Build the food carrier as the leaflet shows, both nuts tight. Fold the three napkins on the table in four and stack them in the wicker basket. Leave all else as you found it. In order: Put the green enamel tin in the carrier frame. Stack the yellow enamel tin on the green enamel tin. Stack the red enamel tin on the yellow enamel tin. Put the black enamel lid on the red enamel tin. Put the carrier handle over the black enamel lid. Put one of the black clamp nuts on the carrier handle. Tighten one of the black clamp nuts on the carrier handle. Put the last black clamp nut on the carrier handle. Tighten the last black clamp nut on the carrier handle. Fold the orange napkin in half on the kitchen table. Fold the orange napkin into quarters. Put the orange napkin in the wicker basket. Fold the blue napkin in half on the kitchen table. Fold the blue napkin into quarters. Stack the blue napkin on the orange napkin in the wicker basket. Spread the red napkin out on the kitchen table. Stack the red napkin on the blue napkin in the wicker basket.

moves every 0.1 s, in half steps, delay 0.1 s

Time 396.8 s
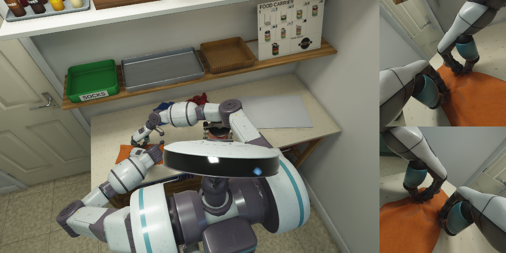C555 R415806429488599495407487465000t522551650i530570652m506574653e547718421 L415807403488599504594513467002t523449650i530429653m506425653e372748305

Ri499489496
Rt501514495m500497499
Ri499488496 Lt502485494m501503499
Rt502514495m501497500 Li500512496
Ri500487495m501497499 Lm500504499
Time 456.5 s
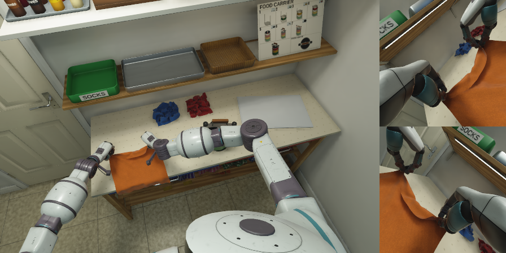C555 R434784420491594533436469571000t523551651i530570654m506568653e567707381 L375784403491594533482531406000t521447651i529432654m506432652e364711252

hold
L500502500
hold
hold
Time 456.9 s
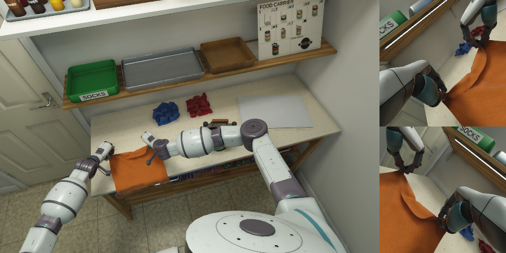C555 R434784420491594533436469571000t523551651i530570654m506568653e567707381 L375784403491594533482531407000t521447651i529432654m506432652e364711252

hold
hold
hold
hold
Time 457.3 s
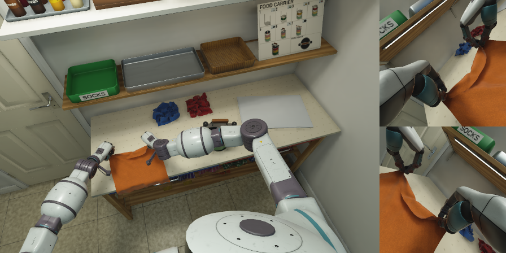C555 R434784420491594533436469571000t523551651i530570654m506568653e567707381 L375784403491594533482531407000t521447651i529432654m506432652e364711252

hold
R497500510 L499500503
R497502514 L499502503
R500506500497500499500 L504506492497500499500
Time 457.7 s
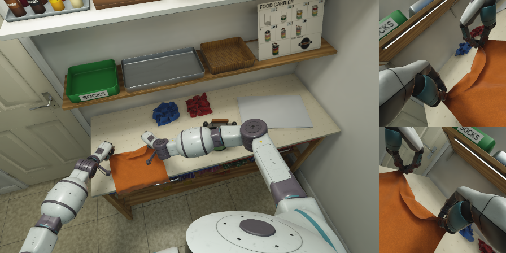C555 R433784421491594533436469571000t523551651i530570654m506568653e567707381 L375784403491594533482531407000t521447651i529432654m506432652e364711252

R504508482495500498500 L506510476495500498500
R507506468493500498500e507498502 L509506465493500498500
R511504460e510496503 L508504463494498500500
R512502457493500498500 L512502462493500498500
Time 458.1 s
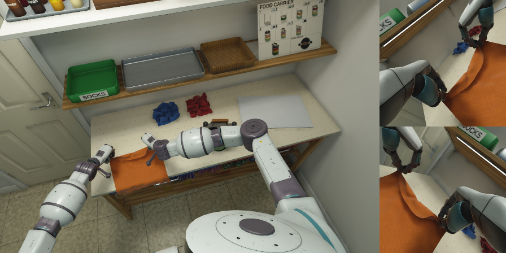C555 R434786416492595529436473572000t523551651i530570654m506568653e567707381 L377786398492595529483527405000t521447651i529432654m506432652e364710250

R511502460490500497500 L510502462490500497500
R510498462490500497500 L510496462490500497500
R509500461490500497500 L512498462490500497500
R511496460490500497500e508490504 L509496461490500497500
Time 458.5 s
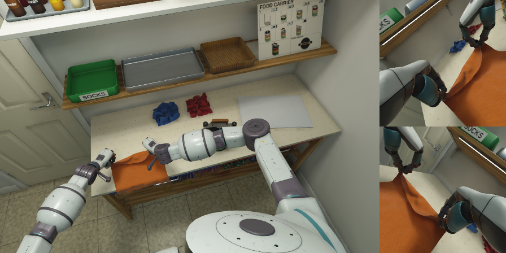C555 R437786408493597524436478573000t523551651i530570654m506568653e569707382 L379786390493597523483522404000t521447651i529432654m506432652e362707245

R510494462490500497500 L510494462490500497500
R508494469492500496500 L508494469492500496500
R507498478493500498500 L507496478493500498500
R502498489 L503498490
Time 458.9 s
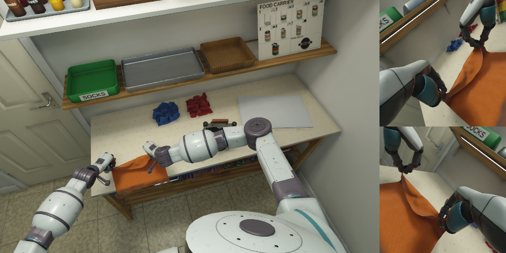C555 R439785400495598518435483574000t523551651i530570654m506568653e571706382 L381785382495598518484517403000t521447651i529432654m506432652e361704240

R501500497497500499500
hold
hold
hold
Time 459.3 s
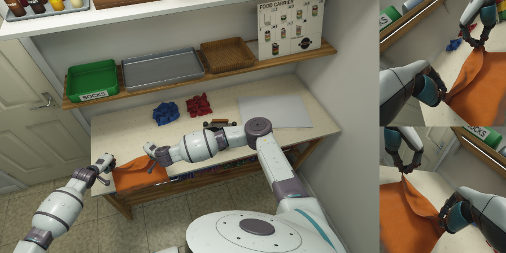C555 R439785399495599517435484575000t523551651i530570654m506568653e571706382 L381785382495598517484516403000t521446651i529432654m506432652e361703240

hold
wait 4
R502502493 L502502495
R505504485497500499500 L504504488497500499500
R509508478 L505508483
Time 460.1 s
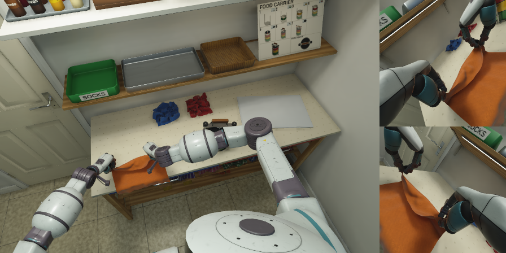C555 R440785399495599517435484575000t523551651i530570654m506568653e571706382 L382785381495598517484516403000t521446651i529432654m506432652e361703240

R509508473496500499500e504502499 L505510479496500499500
R510512469496500499500e504502499 L508512476495500498500
R511512471495500498500 L509512478495500498500
R510516469495500498500 L511516477
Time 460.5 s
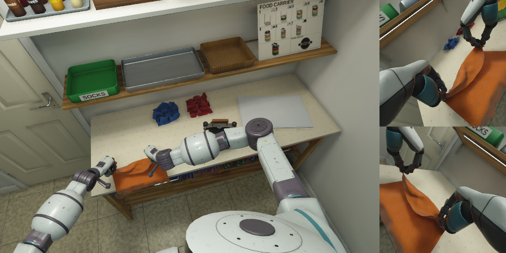C555 R442787393496599514435487575000t523552651i530570654m506568653e572707382 L383787377496599514484513402000t521446651i529432654m506432652e361702238

R509514471495500498500 L511516477496500499500
R509514471496500499500 L508516476496500499500
R511516471496500499500 L508516476495500498500
R511520471496500499500e504508499 L508518476495500498500
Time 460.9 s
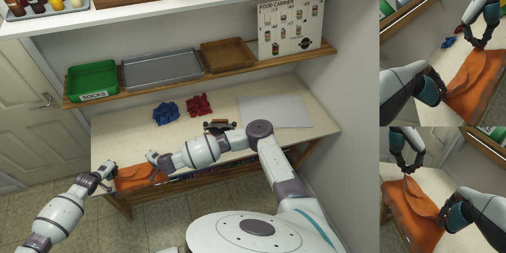C555 R444790387497599511435490575000t523552651i530570654m506568653e574709381 L385790372497599511484510402000t521446651i529432654m506432652e361702235

R511520473497500499500 L509518478
R510520475497500499500 L511520477496500499500
R510520475497500497500 L511520477e499492496
R508516482497500499500 L508516482e499492496
